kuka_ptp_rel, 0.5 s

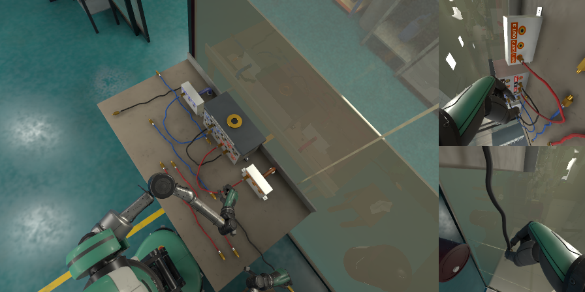R joints 56 53 -82 96 1 -74 37, 551 -369 50, 14 -79 -59, 98 18 0, 0, tips 15 36 125, 16 57 126, 7 44 64, -10 43 57, -22 42 52. L joints 96 17 -115 88 42 -101 58, 542 163 155, -3 81 -59, -100 -3 0, 6, tips 15 -31 124, 15 -62 125, 7 -44 74, -10 -40 66, -21 -39 59. Torso joints 336. Base. Camera 305 43 1354, 28 24 -93, 81 -58 9

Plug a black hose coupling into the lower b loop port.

R: PTP_REL {A1 -0.38, A2 -1.99, A3 0.03, A4 -0.27, A5 -0.62, A6 -1.67, A7 0.26}
L: PTP_REL {A1 -10.35, A2 -18.42, A3 -0.09, A4 -20.91, A5 -1.89, A6 1.99, A7 0.37}
L: GRIP(7.0)
